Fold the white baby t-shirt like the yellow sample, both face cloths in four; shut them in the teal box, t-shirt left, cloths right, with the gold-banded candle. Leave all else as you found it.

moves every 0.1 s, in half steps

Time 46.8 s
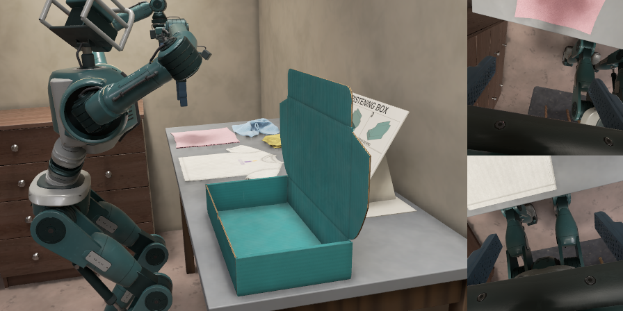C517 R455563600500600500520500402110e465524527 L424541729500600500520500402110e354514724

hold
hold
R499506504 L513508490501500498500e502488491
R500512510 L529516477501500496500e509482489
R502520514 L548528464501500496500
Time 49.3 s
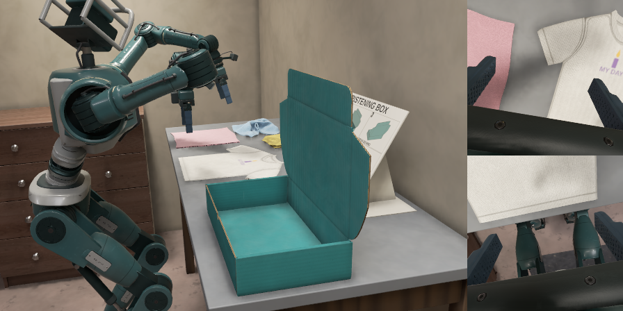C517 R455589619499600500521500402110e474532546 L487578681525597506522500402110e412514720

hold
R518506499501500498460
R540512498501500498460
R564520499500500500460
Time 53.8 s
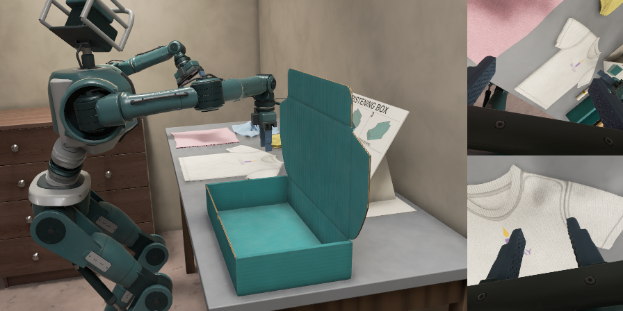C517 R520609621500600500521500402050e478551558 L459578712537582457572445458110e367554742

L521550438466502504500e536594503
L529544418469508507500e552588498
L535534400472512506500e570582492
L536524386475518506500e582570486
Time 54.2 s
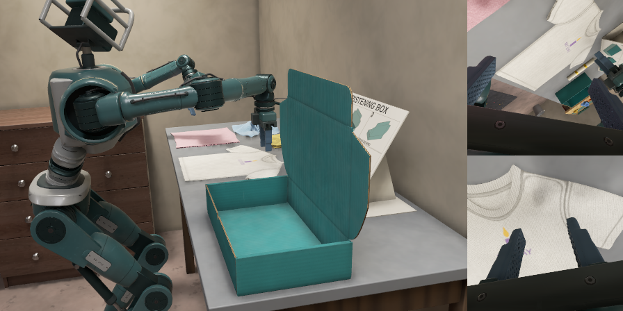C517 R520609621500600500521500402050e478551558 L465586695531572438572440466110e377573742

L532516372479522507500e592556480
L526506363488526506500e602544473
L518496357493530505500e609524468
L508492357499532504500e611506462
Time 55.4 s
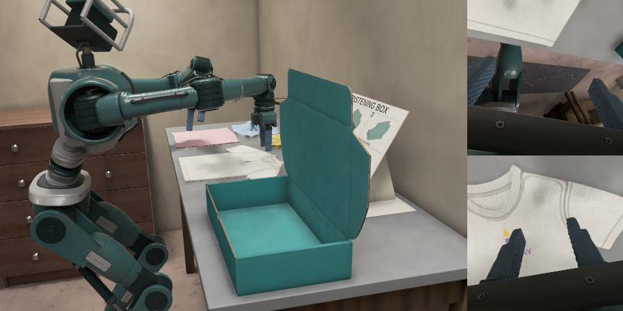C517 R520609621500600500521500402050e478551558 L461588623488585449542458420110e437565715

Re500500500 L467524454533518490500e546434442
L472524465533516490500e537436443
L477526477531514489500e529440444
L483524486530510488500e520440452
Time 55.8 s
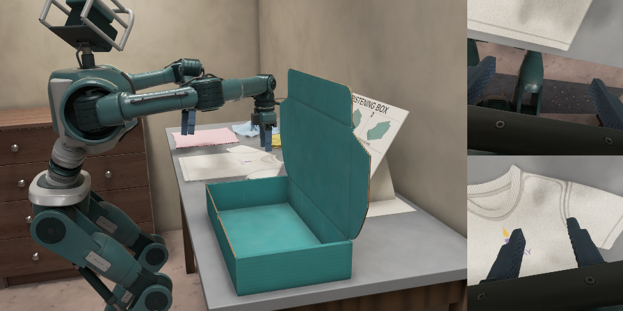C517 R520609620500600500521500402050e478551558 L455594615490596475528478407110e446552703

L485524493527508488500e513444457
L490522497524506489500e509450459
L493518502522506492500e507458462
L495514503519504492500e505466468
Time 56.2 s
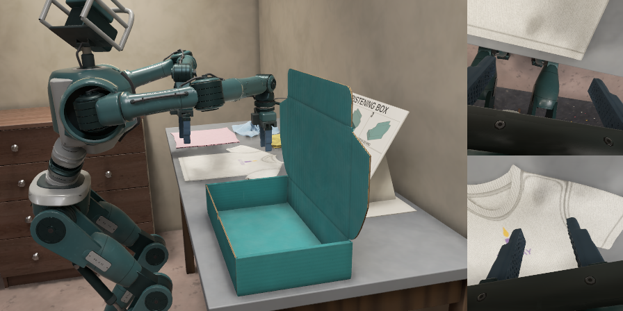C517 R520609621500600500521500402050e478551558 L453598615496600492523493403110e448541694

L498512503516504492500e503472474
L499510504512502494500e500480480
L500506503508500496500e500486487
hold
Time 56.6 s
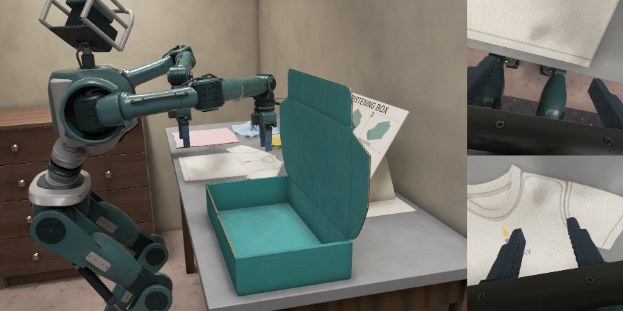C517 R520609621500600500521500402050e478551558 L452600615500600500522500402110e448537690

hold
hold
R504504501 L501508496500502500460
R509510502 L501518488500502500460
R513518503 L502532481500500500460
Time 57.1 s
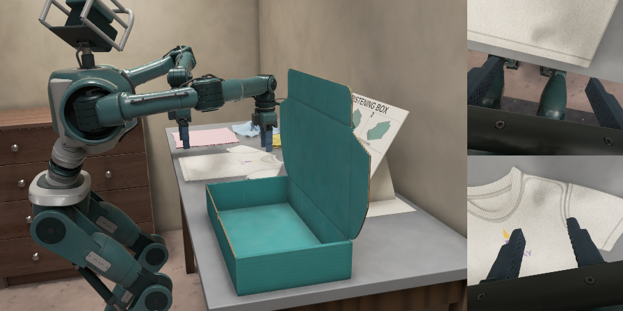C517 R521610621500600500522500402050e478551559 L453601614500600500521500402098e449538688

R518524504 L504540478500500500460
R515526504 L504542478500500500461
R513526503 L503544480
R509526502 L501544483
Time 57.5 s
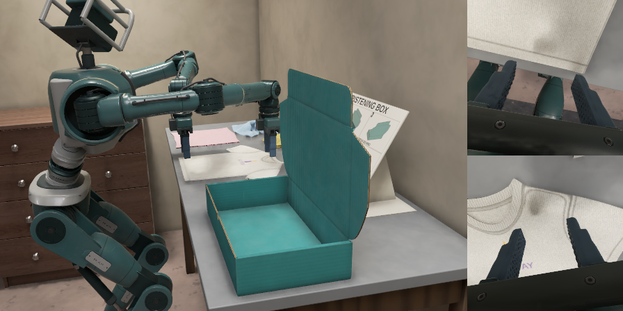C517 R524615621500600500521500402050e478555562 L453610610500600500521500402062e452542683

R507528501 L501546488
R504528501 L502546491
R504528501 L502546494
R502524501 L501536496e504514488
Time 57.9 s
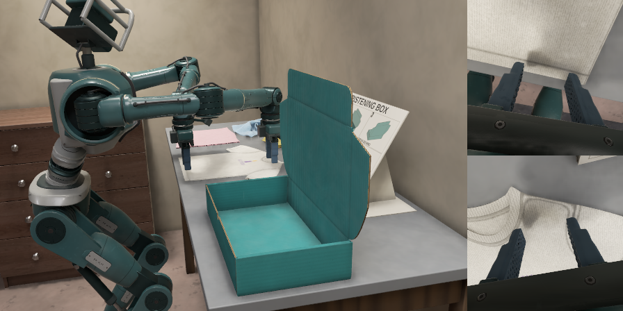C517 R526621622500600500521500402050e478558564 L454619608500600500521500402050e453548680

R500518500 L500528497
R500508500 L500514500
hold
hold
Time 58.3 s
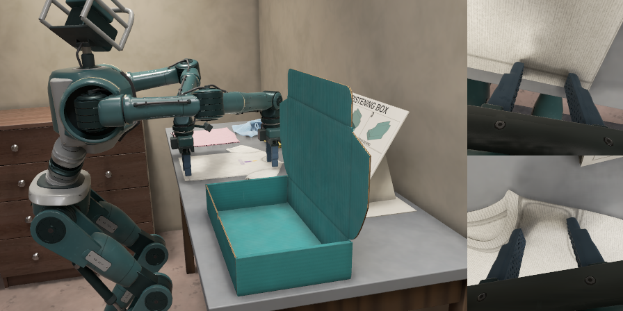C517 R526623622500600500521500402050e478559564 L454623608500600500521500402050e454549680

hold
L500500500
R500502500 L500502500
R500506500 L500506500
R500508500 L500506500
R500508500 L500506500
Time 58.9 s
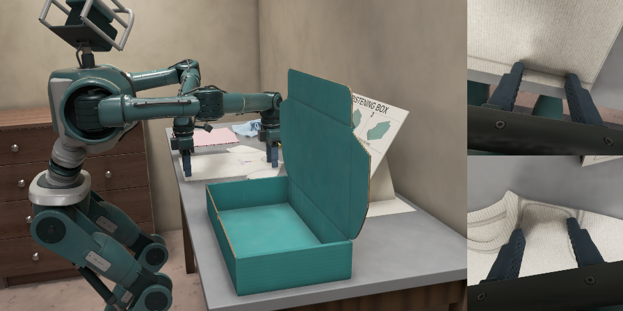C517 R526624622500600500521500402050e478559564 L454624608500600500521500402050e454549680

R500508500 L500506500
R500508500 L500508500
R500506500 L500506500
R500506500 L500506500
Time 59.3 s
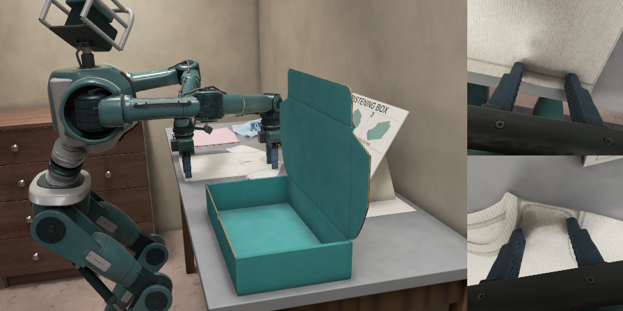C517 R526625622500600500521500402050e478560564 L454625608500600500521500402050e454550679

R500508500
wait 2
R500506500500500500490 L500504500500502500490
R500506500500500500490 L500506500500502500490
R500508500500500500490 L500506500500500500490
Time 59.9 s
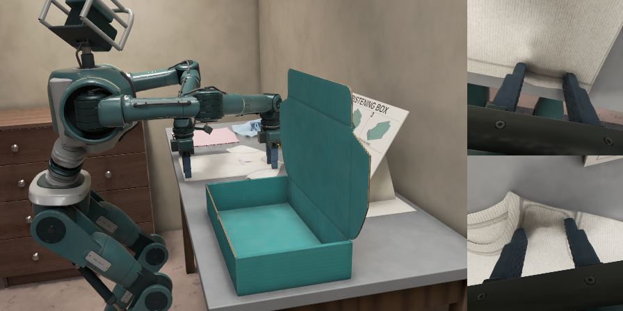C517 R526625622501600500522500402040e478560564 L454625608500600500521500402040e454550679

R501508498500500500490 L500504500500500500490
R501506498500500500490 L500506500500500500490
R501508498499500502490 L500506500500500500490
R500508500499500502490 L500506500499500502490
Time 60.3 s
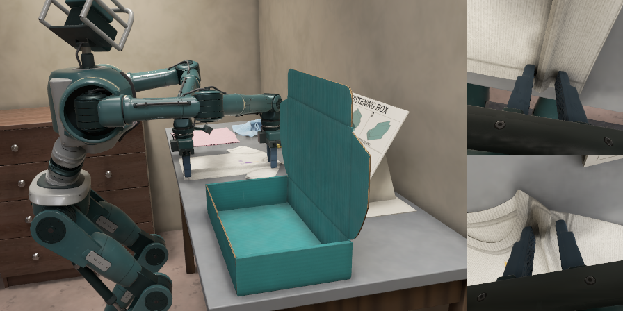C517 R526625622501600500521500402022e478560564 L454625608500600500521500402021e454550679

R500506500500500500490 L500506500499500502490
R500508500500500500490 L500504500500500500490
R500508497500500500494 L500504500500500500494
R500508497500500500495 L500506500500500500495
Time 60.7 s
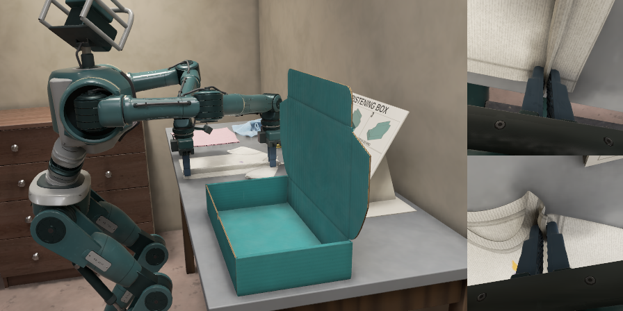C517 R525625622500600501522501402005e478560564 L454625607500600500521500402004e454550679

hold
hold
hold
L502506501500500500490
hold
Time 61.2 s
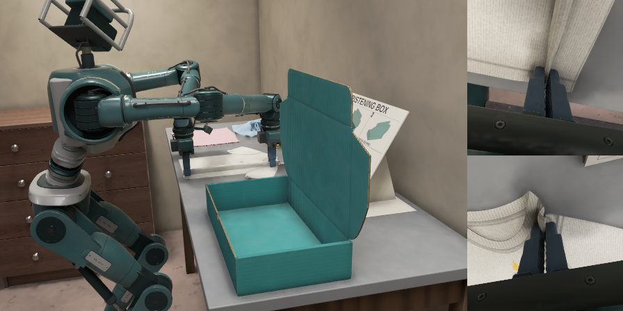C517 R525625622501600501522501402004e478560564 L454625608500600500521500402004e454550680

hold
hold
hold
hold
hold
hold
hold
hold
hold
hold
R501508498
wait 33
R500498500497502500500 L500496503502502501500
R499488502496504502500 L499484504502504501500
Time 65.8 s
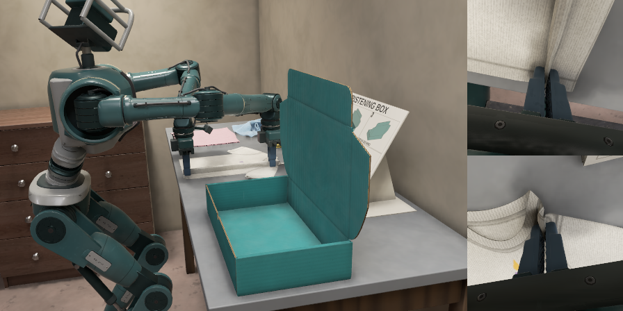C517 R525625622500600500521500402004e478560564 L454625608500600500520500402004e454550680

R499472504497504500500 L498470509
R499458504500504500500 L496458512500504500500
R496448505500506500500 L493450515500506500500
R496446505500506500500 L492446519500506500500
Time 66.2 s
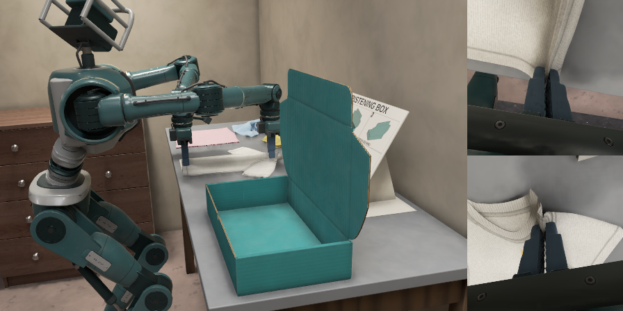C517 R525617623500600499518499402004e478556565 L453617610500600500517500402004e453546683

R495448503500508500500 L492448527500508500500
R495450503500512500500 L491450531500512500500
R493450502500514500500 L489450537502514501500
R492452501500516500500 L489452540502516501500
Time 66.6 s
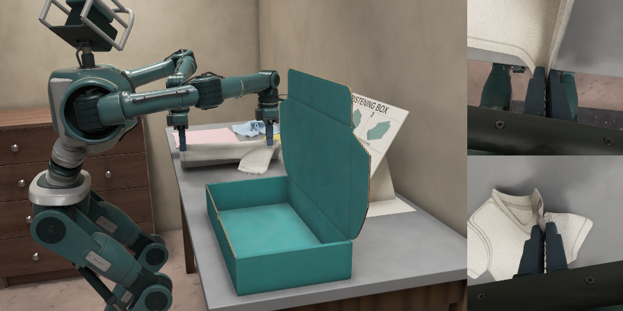C517 R524607623500600499510499401004e477551565 L451606616500600500510500400004e450541690

R491454498500516500500 L488454541500516500500
R490454497500518500500 L489454543500518500500
R490454497500518500500 L491454541502518501500
R489456494500518500500 L491456541502518501500e473478537
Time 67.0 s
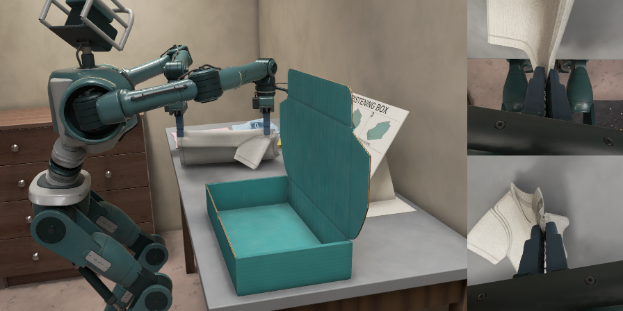C517 R522596623500600499496499400004e477545563 L448595626500600500496500400004e445537699

R486456492500520500500 L489456540502520501500
R485456490500520500500 L491456541500522500500
R483456489500520500500 L491458541500522500500
R481460488500522500500 L492458542500522500500
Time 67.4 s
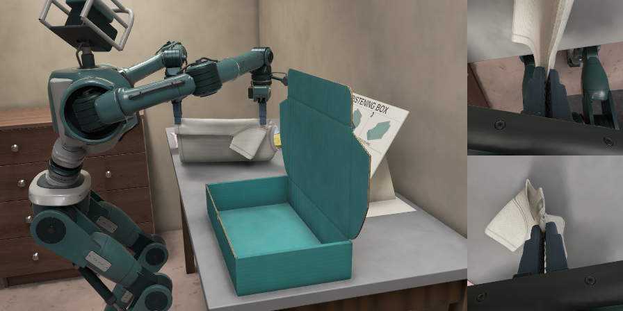C517 R518587621500600499482499402004e476540560 L446586634500600500481500402004e438534708

R480458484500524500500 L494458541502522501500
R478460483500524500500 L495460539502522501500
R478462483500524500500 L496462538502524501500
R474464482499522502500 L496464538500524500500
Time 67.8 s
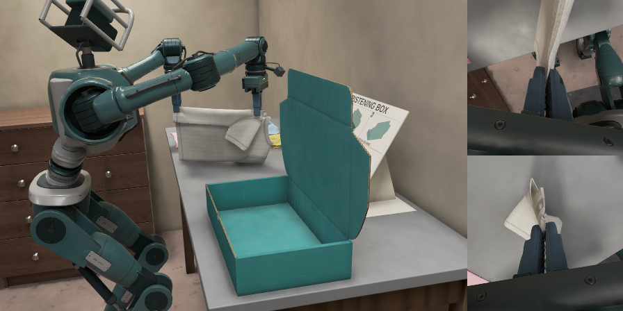C517 R514579617501600499465499406004e475536554 L445578643500600500465500406004e433533714

R472464481500522500500 L496464535500524500500
R469466478500524500500 L496466535500524500500
R467466477502526501500 L495466532502524501500
R464466477502526501500 L495466532502524501500
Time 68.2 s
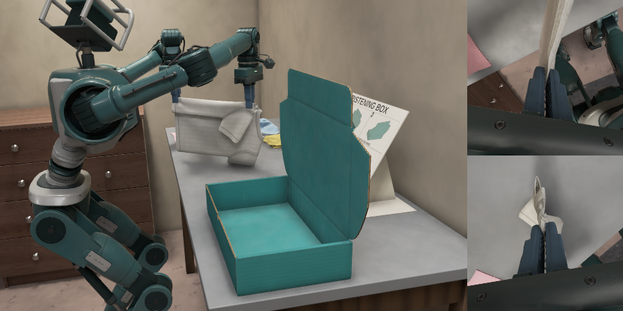C517 R507571613500600500449500414004e474532548 L444571650499600500449500414004e427533720

R460464476500526500500 L497466530500526500500
R456466475499526502500e485472468 L497468530500526500500e471486518
R453468476499526502500 L495468529501526498500e466478517
R452470477500526500500 L495470526501526498500e472484513
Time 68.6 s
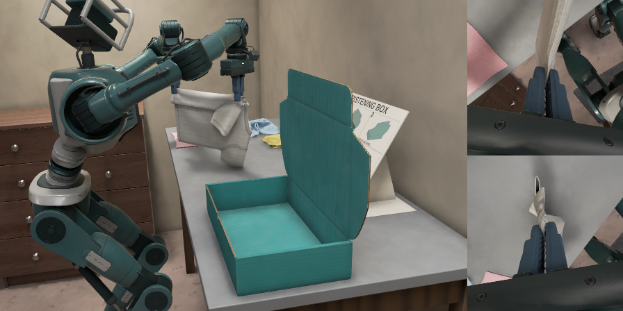C517 R498564607500600499434500425004e471527540 L443564656500600500434500425004e422531723

R450472476500526500500 L497472523502528501500e476486511
R449474478500526500500 L499474524502528501500e475484509
R447476476499526502500 L498476522502526501500e478486508
R444478477499526502500 L498480519500526500500e481490508
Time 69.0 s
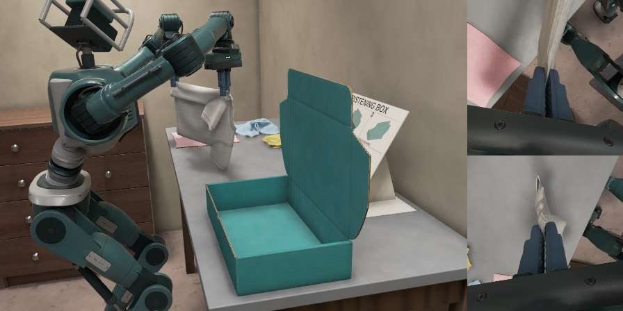C517 R487559602500600499421500439004e467523533 L442559660499600500421500439004e417528725

R443482478500526500500 L498482516500526500500e479488507
R442484480500526500500 L497484513500526500500e483490505
R439484480500526500500 L496484512501526498500e483490505
R436484481499526502500 L497486510500526500500e482486504
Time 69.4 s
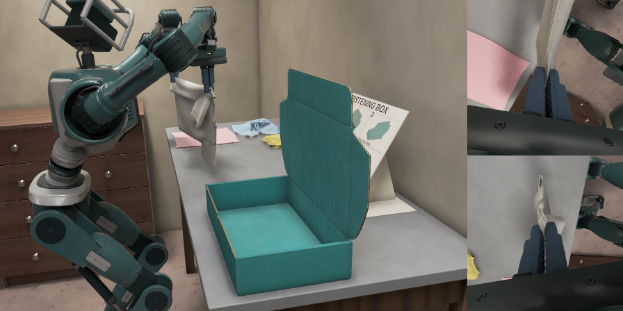C517 R475556598501600499411500455004e463519527 L442555663500600500411500455004e413526726

R434488481500526503500 L495488509500526500500
R435488482502526501500 L495488506500526500500
R437490483500524500500 L493490505500524500500
R441492487499520502500 L493492502500522500500
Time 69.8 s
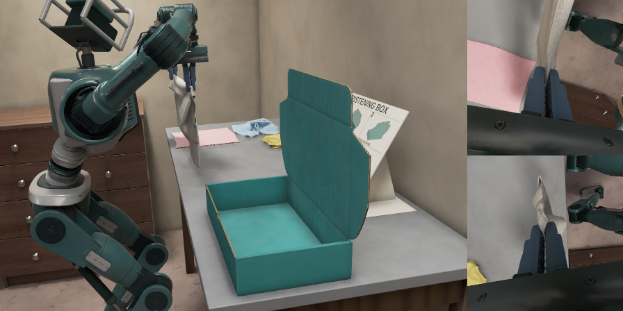C517 R463554594501600500405500469004e458516521 L441553664500600500405500470004e411525727

R455496490499516502500 L494496501500516500500e496496499
R468498492500512500500 L497498500502512501500
R482498496e489490494
L500500500500502500500
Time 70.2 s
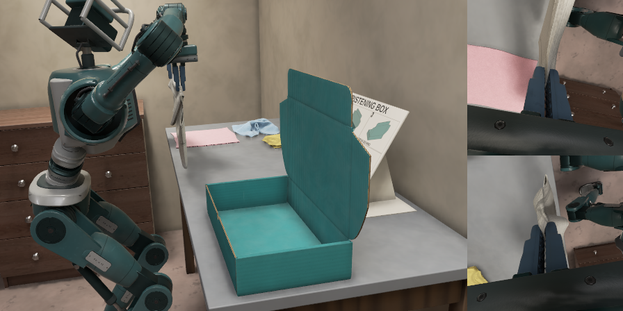C517 R456553593501600499402500478004e455514519 L440552664499600501402499478004e411525727

hold
hold
hold
hold
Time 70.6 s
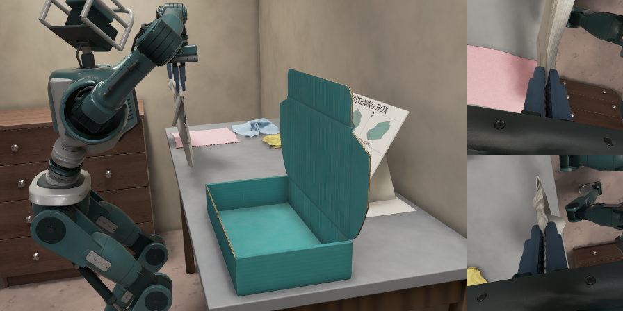C517 R456553593500600499402500478004e455514519 L440553664500600500402500478004e411525727

hold
hold
hold
hold
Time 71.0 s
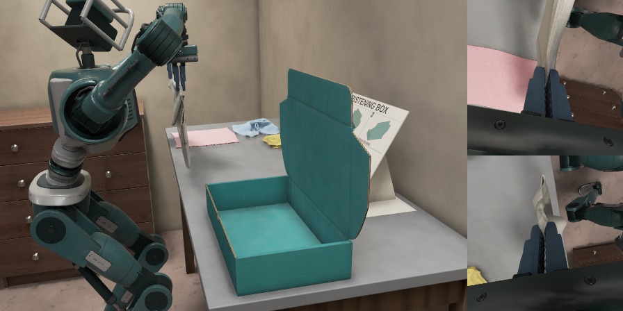C517 R456553593500600499403500478004e455514519 L440553664500600500402500478004e411525727

hold
hold
hold
hold
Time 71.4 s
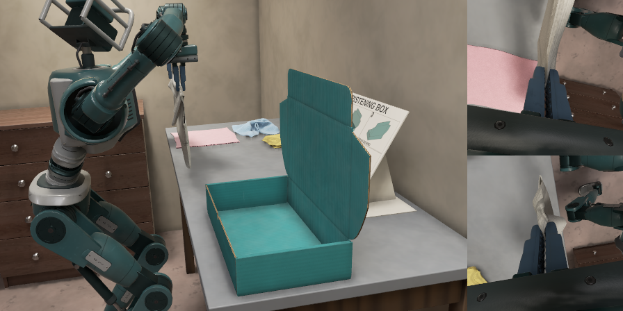C517 R456553593500600499403500478004e455514519 L440553664500600500402500478004e411525727

hold
hold
hold
hold
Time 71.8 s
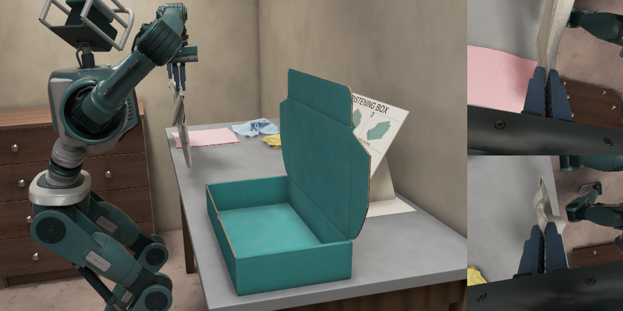C517 R456553593500600499403500478004e455514519 L440553664500600500402500478004e411525727

hold
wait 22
R507504501502502501500 L504506501
R513510503 L510514503498502499500
R522520504 L521522506
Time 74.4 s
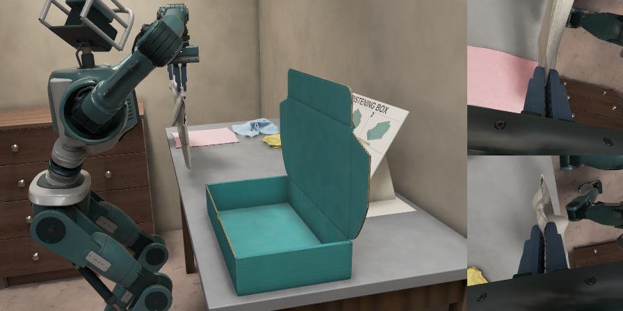C517 R457554593500600500402500479004e456515519 L441554664500600500402500478004e411526727

R526528505 L528526507
R531532506 L533532506
R535536507 L535536507501500498500e507512501
R537536508 L537538508
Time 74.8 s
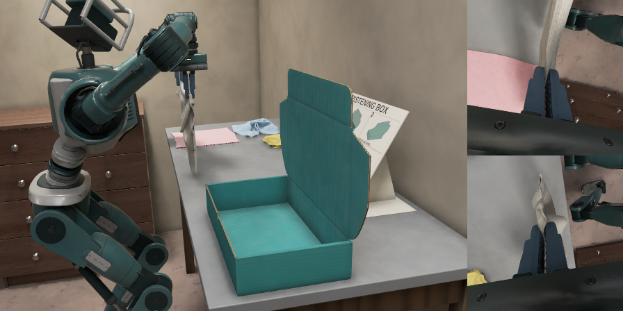C517 R463560594500600500402500478004e459518520 L447560666500600500402500479004e413529728

R538538507 L537536508
R536538506 L537536508
R535538507 L537538508
R535538507e512512507 L537538508
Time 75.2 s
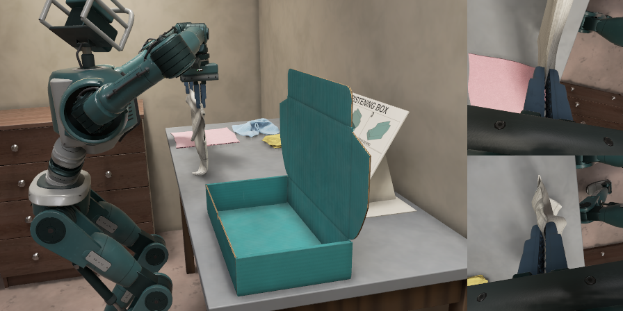C517 R471568596499600500402499479004e462522522 L455568668500600500402500478004e416533728

R535536507 L535538507
R538538507 L535538507
R536538506 L537538508
R535538507 L537536508
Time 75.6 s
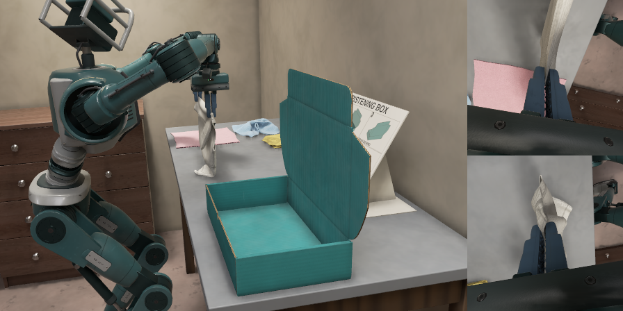C517 R478576598499600500402499478004e465526524 L462576669500600500402500478004e419537728

R535536507 L535536507
R537538508 L535538507
R538538507 L538538507
R536538506 L537538508
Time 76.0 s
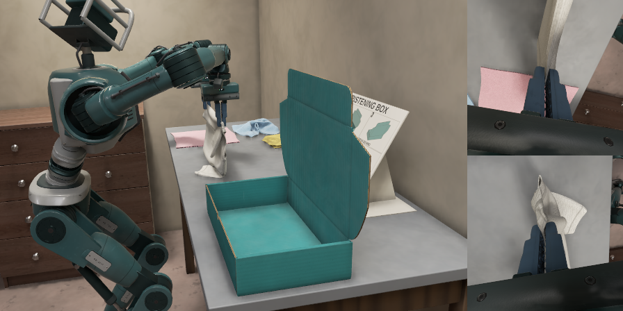C517 R485583599499600500402499478004e468530526 L469583671500600500402500479004e422540727

R535536507 L537538508e513510493
R535538507 L537536508
R536536506 L535536507
R535538507 L535536507
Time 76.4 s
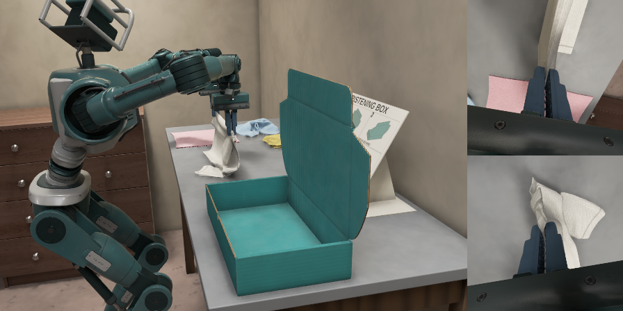C517 R492591601499600500402499478004e471534529 L477591673500600500402500478004e425543725

R537536508 L537536508
R537538508e511514519 L537538508
R536536506 L537538508
R536536506 L536536506
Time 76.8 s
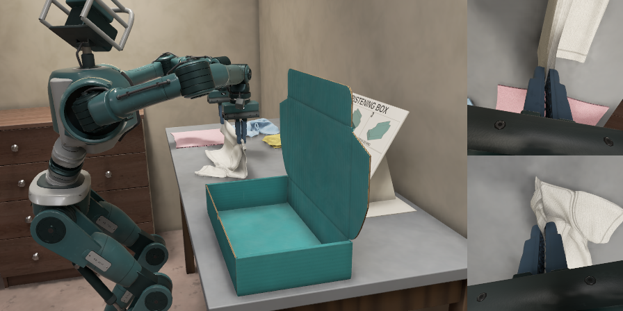C517 R500598603499600500402499478004e473538533 L484598674500600500402500479004e429547723

R538538507 L537536508
R537538508 L537536508
R537536508 L537538508
R538536507 L538536507
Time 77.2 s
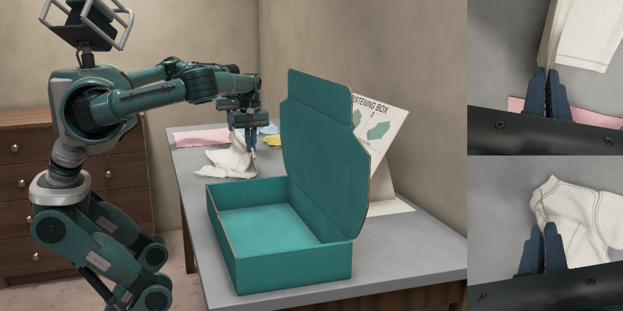C517 R508607604499600500402499478004e475542537 L493607676500600499402500478004e432551720

R538536507 L538536507
R538536507 L538534510
R538536507 L538534510e519510479
R538536507 L539534508
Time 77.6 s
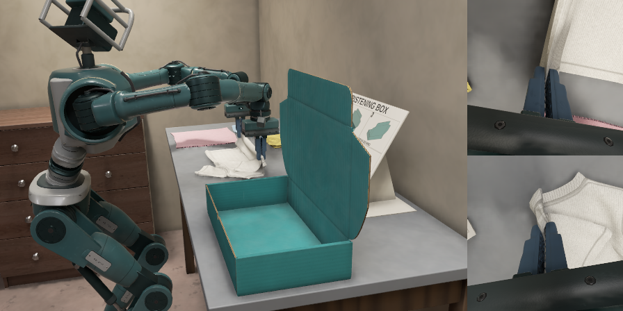C517 R516615606499600500402499478004e477548543 L501614678500600499402500478004e437554716

R538532507 L538532507503502500500
R537530508 L535530507
R532526508 L532526508
R526522505 L526522505
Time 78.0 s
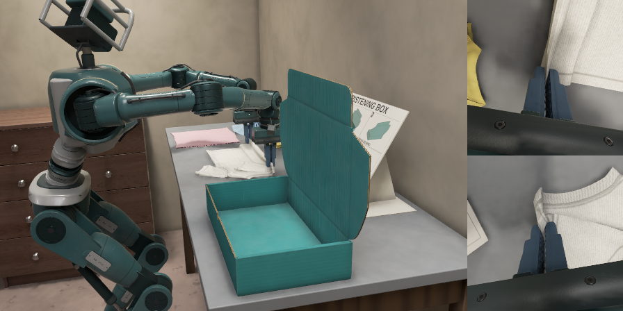C517 R524621608499600500402499478004e478553549 L508621679500600500402500479004e441557711

R519514502 L518516504
R510508500 L509508502
L504502501
hold
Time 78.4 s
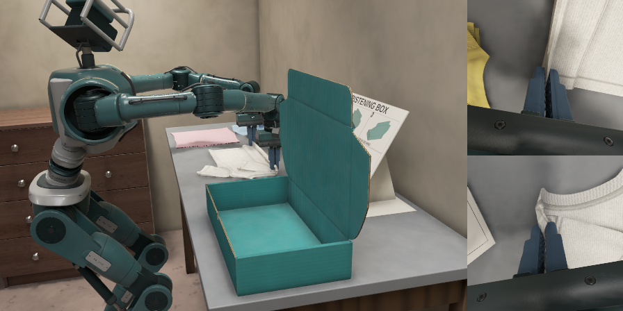C517 R526623608499600500402500478004e479554551 L511623680500600500402500479004e442559709

hold
R500500500500500500524 L499500502500500500524
hold
hold
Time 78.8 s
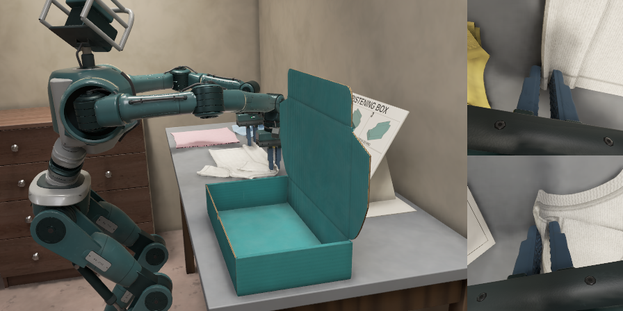C517 R526623608500600500402500478011e479554551 L511623680500600500402500479013e442559709

hold
hold
hold
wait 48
R504486501 L503488500
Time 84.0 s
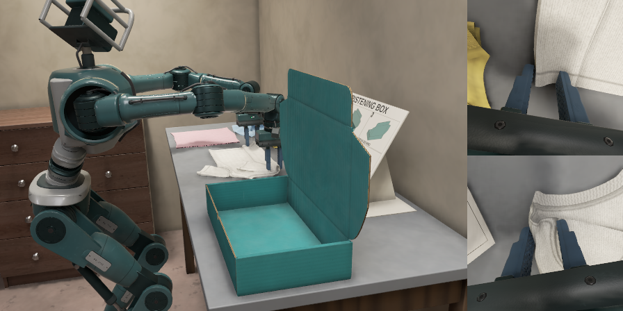C517 R526623608499600500402500478028e479554551 L511623680500600500402500479028e442559709

R509470502498502499500 L507476501500498500500
R506450505 L507460501
R498440506 L503452502
R483434509 L493446502
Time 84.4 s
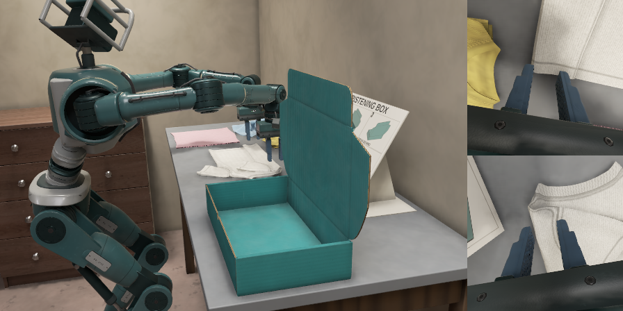C517 R527614609500600500402500479028e478550552 L512616680500600500402500478028e443556708

R473438512 L485450503
R480462510 L489468501e494478508
R490486503
L500500500
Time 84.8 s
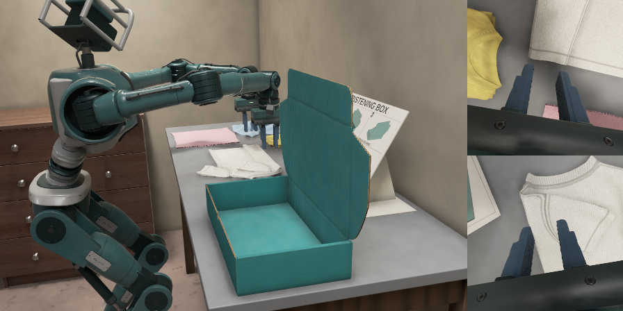C517 R523606610500600500402500479028e478545551 L510609681500600500402500478028e441552710

R500502500
hold
hold
hold
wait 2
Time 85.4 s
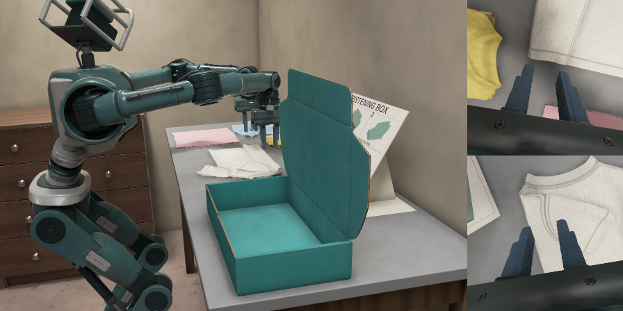C517 R523606610500600500402500479028e478545551 L510609681500600500402500478028e441552710

R484486508501498498540 L489482501499500502540
R467470512503498500540 L478464503499500502540
R456458517502498501540e493470489 L468456505500500500540
R455460518500500500540e492468494 L466460504500500500540
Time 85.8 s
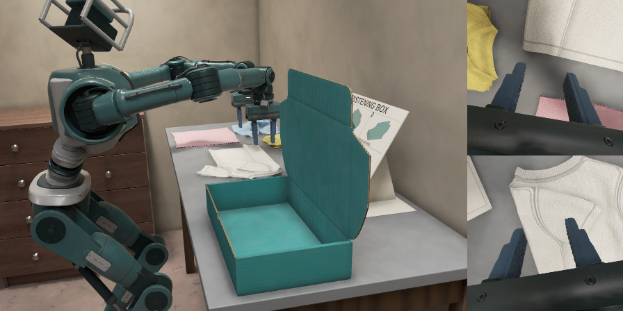C517 R518601612500600501402500478051e477542549 L506603681500600500402500478050e438549713

R451466520500500500540e492468497 L465466506500500500540
R447468519500500500540e492474494 L462466506500500500540
R444470520500500500540 L458468505499500502540
R440472521 L457468507499500502533
